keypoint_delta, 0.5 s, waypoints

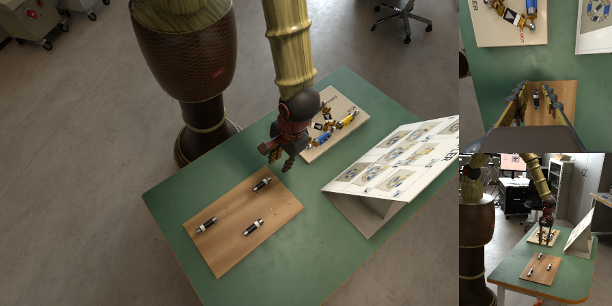R 129 677 332, 0 100 0, 59 0 -81, 34. Base. Camera 1629, -4 88 48, 100 4 0

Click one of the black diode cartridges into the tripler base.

R446538460498499500499500501 B500500500
